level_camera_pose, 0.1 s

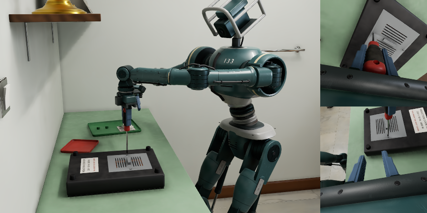R -125 429 1651, 20 64 -74, -96 -2 -28, 36. L -145 444 1479, -1 100 -1, 45 0 -89, 31. Base. Camera 659, 0 25 97, 100 1 0
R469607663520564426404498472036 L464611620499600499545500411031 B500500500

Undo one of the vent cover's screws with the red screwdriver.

L464613620499600499545500411000
